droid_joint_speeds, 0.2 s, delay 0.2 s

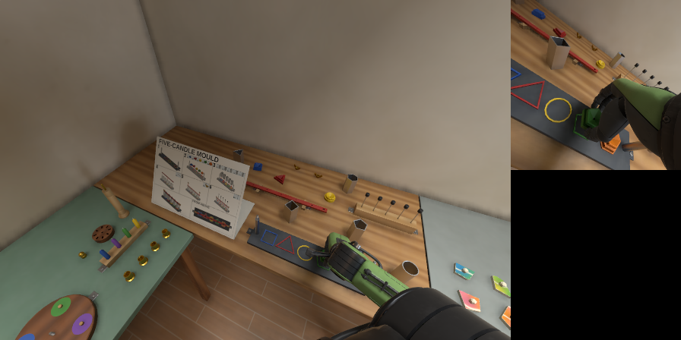R joints -30 41 124 -75 75, 322 -370 843, 1 1 -100, 68 -73 0, 40, tips 15 18 124, 24 74 126, 6 74 125, -10 44 55. Torso joints 770. Base. Camera 126 -31 1529, 67 -27 -69, -37 -93 0

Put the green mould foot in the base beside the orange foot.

[0.03, -0.06, -0.05, 0.03, -0.06, 0.73, 0.000, 0.000, 0.000, 0.000, 0.000, 0.000, 0.000, 0.000, 0.000, 0.000, 0.000, 0.000, 0.008, 0.000, 0.000, 0.00]
